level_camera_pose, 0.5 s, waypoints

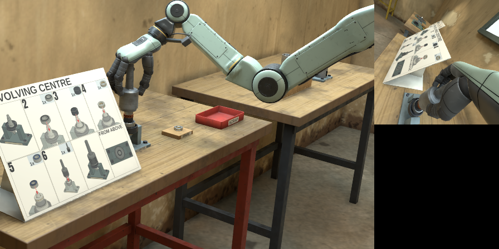R -132 492 1756, -12 99 1, -87 -10 -49, 48, tips 20 22 149, 31 89 150, 8 90 150, -13 51 67. Camera 1500, 2 32 95, 100 -7 0
R467623689488599501413490451048t500500500i500500500m500500500r500500500

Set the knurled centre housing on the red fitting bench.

R463620703488599501410490458033t501525494i498488498m500487496
